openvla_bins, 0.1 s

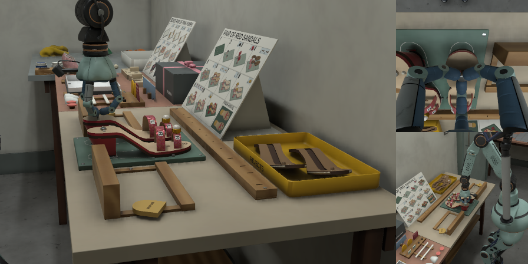R -248 -41 1249, -1 96 27, 24 -26 94, 6, tips 0 -11 131, 10 5 130, -10 5 130. Base. Camera 377, 1 -96 -27

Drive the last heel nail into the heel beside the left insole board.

128 129 128 128 128 128 27 128 128 128 128 128 129 128 128 128 128 128 128
